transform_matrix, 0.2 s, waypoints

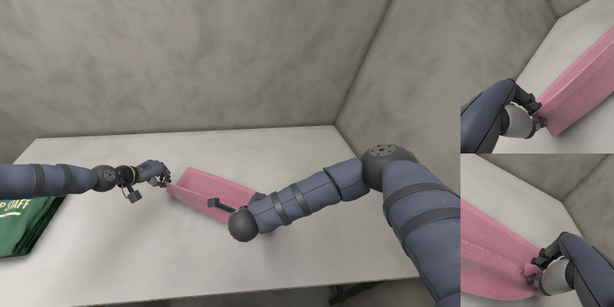R 461 -86 884, 14 -8 -99, 85 -50 16, 1, tips 15 35 125, 23 50 126, 5 52 127, -13 47 122, -28 49 109. L 569 235 907, 19 -16 -97, -75 61 -25, 0, tips 17 -40 125, 22 -53 126, 8 -49 127, -12 -47 122, -28 -49 109. Base. Head 0 45. Camera 132 0 1495, 71 0 -71, 0 -100 0
right matrix: 0.510 0.849 0.138 0.461 0.860 -0.504 -0.082 -0.086 0.000 0.160 -0.987 0.884; gripper: 0.001; thumb: 0.015 0.035 0.125; index: 0.023 0.050 0.126; middle: 0.005 0.052 0.127; ring: -0.013 0.047 0.122; little: -0.028 0.049 0.109
left matrix: -0.634 -0.749 0.193 0.569 -0.773 0.615 -0.156 0.235 -0.001 -0.248 -0.969 0.907; gripper: 0.000; thumb: 0.017 -0.040 0.125; index: 0.022 -0.053 0.126; middle: 0.008 -0.049 0.127; ring: -0.012 -0.047 0.122; little: -0.028 -0.049 0.109
base: 0.000 0.000 0.000
head: -0.001 0.785

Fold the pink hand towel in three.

right matrix: 0.479 0.864 0.154 0.446 0.878 -0.471 -0.087 -0.080 -0.003 0.177 -0.984 0.871; gripper: 0.000; thumb: 0.019 0.070 0.109; index: 0.019 0.033 0.117; middle: 0.005 0.040 0.121
left matrix: -0.592 -0.776 0.219 0.552 -0.806 0.570 -0.161 0.241 0.000 -0.271 -0.962 0.891; thumb: 0.019 -0.072 0.108; index: 0.019 -0.034 0.118; middle: 0.005 -0.038 0.120
head: -0.005 0.787
